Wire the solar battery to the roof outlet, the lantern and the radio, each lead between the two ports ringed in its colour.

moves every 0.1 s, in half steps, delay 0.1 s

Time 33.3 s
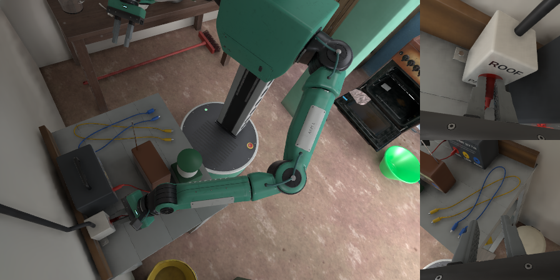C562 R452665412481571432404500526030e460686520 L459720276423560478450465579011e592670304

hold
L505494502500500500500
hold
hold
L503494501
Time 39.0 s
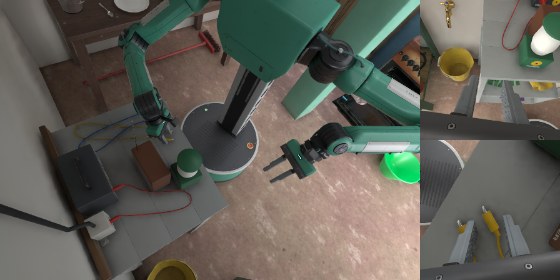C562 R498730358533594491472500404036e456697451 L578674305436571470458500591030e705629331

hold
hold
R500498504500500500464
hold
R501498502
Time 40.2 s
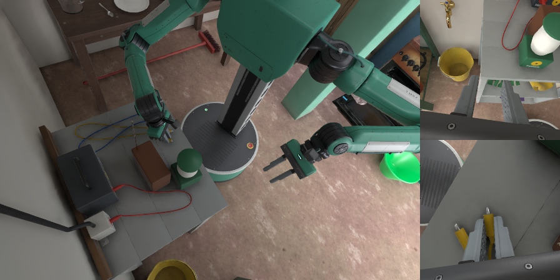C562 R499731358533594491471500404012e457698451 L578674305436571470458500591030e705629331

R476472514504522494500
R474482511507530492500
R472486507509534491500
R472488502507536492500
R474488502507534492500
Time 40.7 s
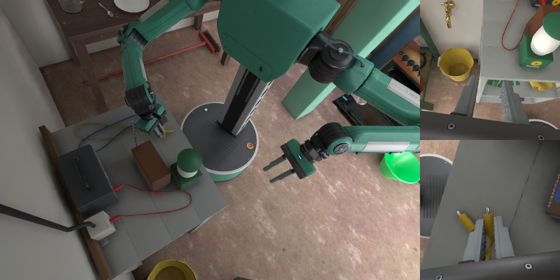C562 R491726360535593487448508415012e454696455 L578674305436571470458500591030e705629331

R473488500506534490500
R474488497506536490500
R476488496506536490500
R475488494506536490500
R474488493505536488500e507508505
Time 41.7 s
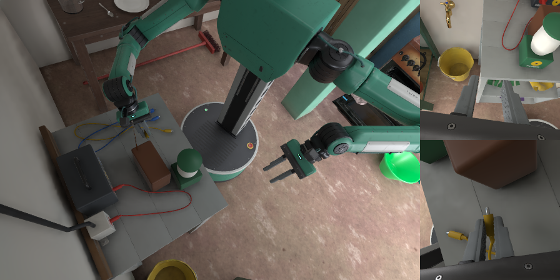C562 R477720355540587471410531468012e455698460 L578674305436571470458500591030e705629331

R480488486501536488500
R480488486501534488500
R480490486501534488500
R479490484500536487500
R480490483500536487500e513516496
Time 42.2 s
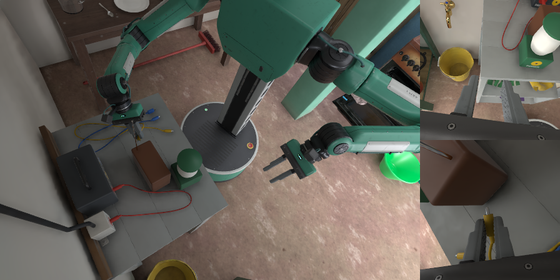C562 R471717349537582457410543504012e457701462 L578674305436571470458500591030e705629331

R482490482498534487500
R482490482498534487500
R480490483498536487500
R482490482496536487500
R483488479496534487500
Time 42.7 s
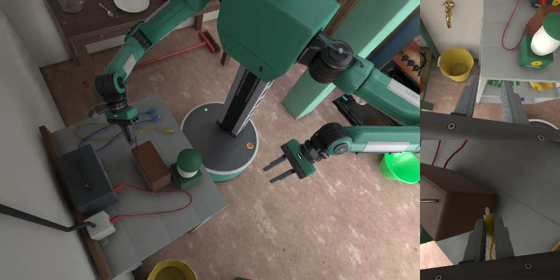C562 R466715344531578445421553530012e460704461 L578674305436571470458500591030e705629331

R485488478497536488500
R484490477495536489500
R484492477494534487500
R484490477492534488500
R481490476493536490500
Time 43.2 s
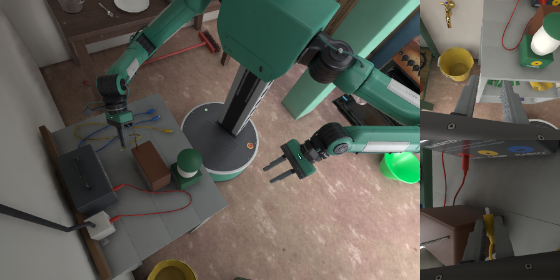C562 R461712337518571432444564552012e466709459 L578674305436571470458500591030e705629331

R483490475493534490500
R481492476491530491500e530516479
R478502477495520494500
R475512481496512497500
R482510491
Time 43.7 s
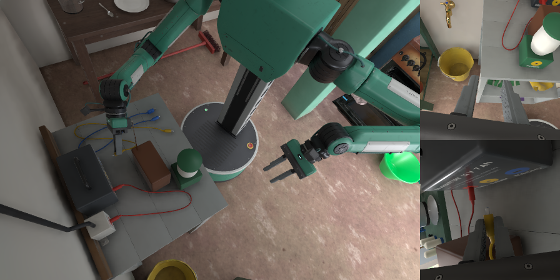C562 R456712330507567426462570560012e471712455 L578674305436571470458500591030e705629331

hold
hold
hold
R502508486502500499500
R501520466
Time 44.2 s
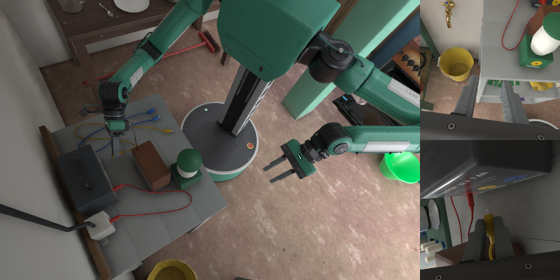C562 R455713329506566425463571560012e472712454 L578674305436571470458500591030e705629331

R502528454
R503534456500502500500
R498530470
R493522486
R496512497
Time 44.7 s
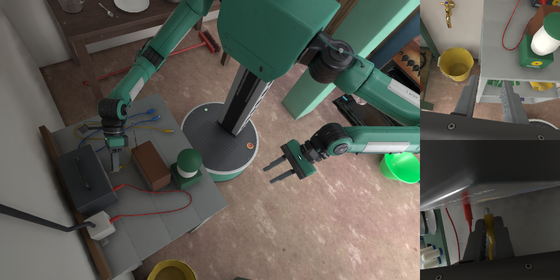C562 R455722318506567426463570561012e474711446 L578674305436571470458500591030e705629331

hold
hold
hold
R498498501
R493496499499500498500
R492496497
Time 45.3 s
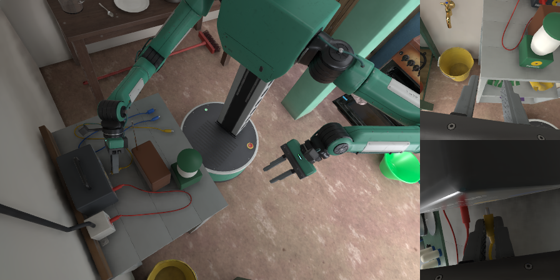C562 R454723317506567426463571561012e474711445 L578674305436571470458500591030e705629331

R492498497
R490498498
R490498498
R490498498500500500500
R489496496
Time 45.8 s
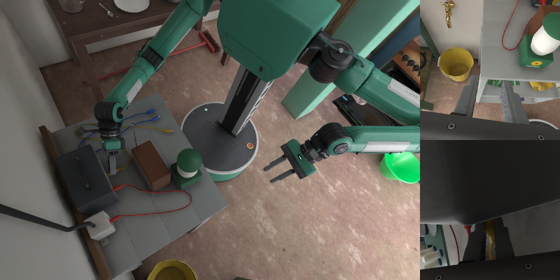C562 R453723316507567426464571561012e474710444 L578674305436571470458500591030e705629331

R487496495
R486496494
R484496494
R486496494
R486496494
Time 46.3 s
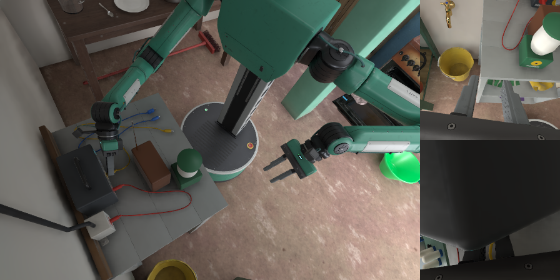C562 R451723315508567426464571561012e473709442 L578674305436571470458500591030e705629331

R483496493
R480496492
R498500501500500500500
R498498501498502501500
hold
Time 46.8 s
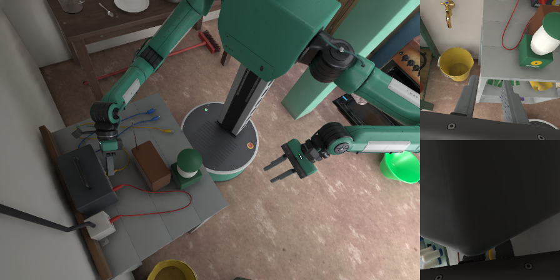C562 R451723315508568427464570561012e473709442 L578674305436571470458500591030e705629331

hold
hold
hold
R498496501499502503500
hold
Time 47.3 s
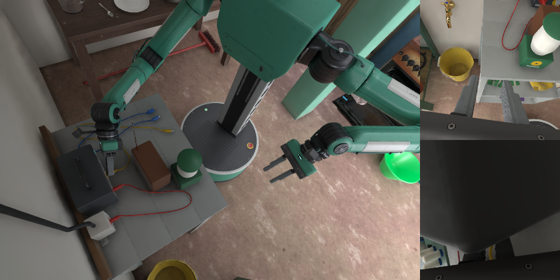C562 R451723315507567426464571561012e473709442 L578674305436571470458500591030e705629331

R499496503498500501500
R502496504
hold
hold
hold
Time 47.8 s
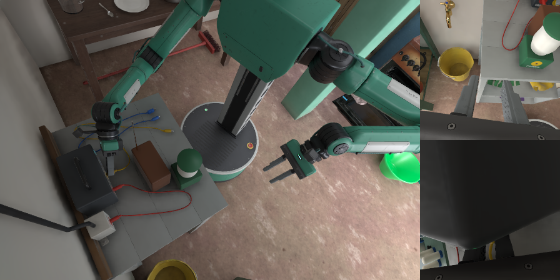C562 R451723315506567426464571561012e473709443 L578674305436571470458500591030e705629331

R499496503
R498496501498500501513
hold
R498498501
hold
R498496505
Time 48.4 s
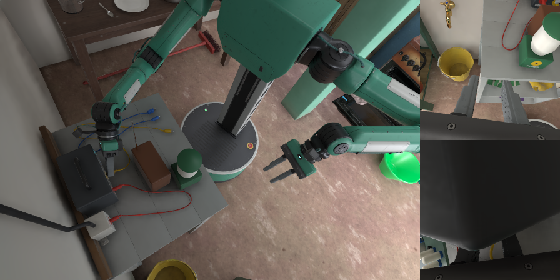C562 R451723315506567426464571561025e473709442 L578674305436571470458500591030e705629331

R500484522500496500500
R501472538501492502500
R504476545504482507500
R508486543504470509500
R511492537505466511500
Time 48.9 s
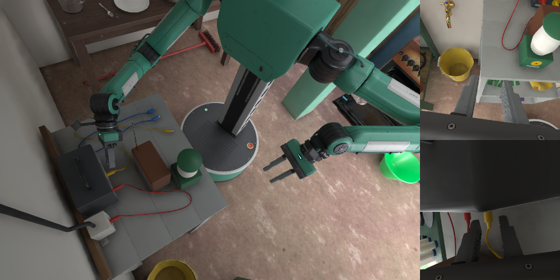C562 R451718323512568428455568557025e470708447 L578674305436571470458500591030e705629331

R515498531505464511500
R516498528503464512500
R516496528502464513500
R516498528502464513500
R516498528501464511500
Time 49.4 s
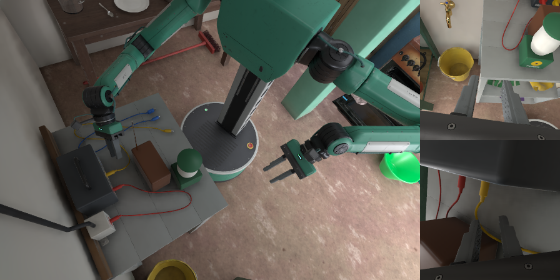C562 R455718330527573437430560540025e463704452 L578674305436571470458500591030e705629331

R518496527499464512500
R519496526499464512500e492492502
R519496526499464512500
R519496526496464511500
R518496527496464511500
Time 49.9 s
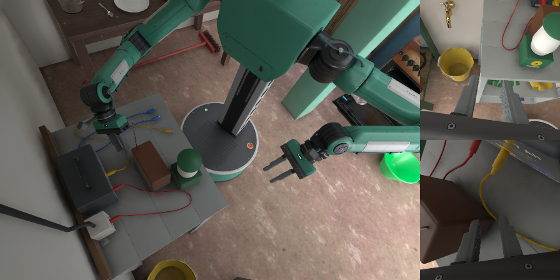C562 R460717337538576448415551512025e459701453 L578674305436571470458500591030e705629331

R519496526496464511500
R519494526496464511500
R519494526494464510500
R521496525494464510500
R521496525495464509500
